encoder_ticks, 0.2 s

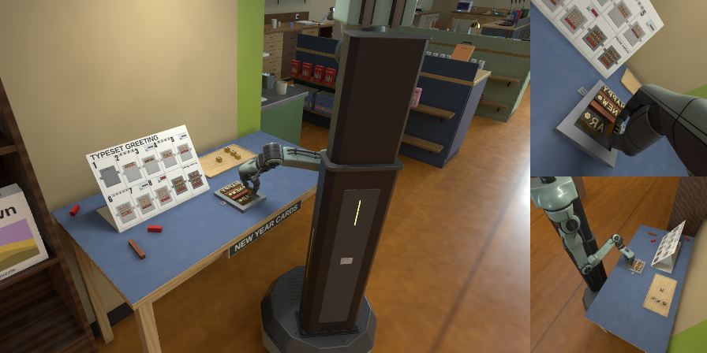R joints -109 -10 119 -42 -100 55, 102 350 62, 18 -13 -98, 77 64 6, 9, tips 20 36 149, 21 75 150, 8 54 76, -14 51 67. Torso joints 721. Base. Camera -1082 460 835, 85 -12 -51, -11 -99 4
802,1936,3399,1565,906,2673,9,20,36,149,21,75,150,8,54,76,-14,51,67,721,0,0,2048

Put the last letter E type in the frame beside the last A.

805,1941,3396,1571,900,2668,0,21,50,145,23,62,146,8,54,77,-14,51,67,721,0,0,2048
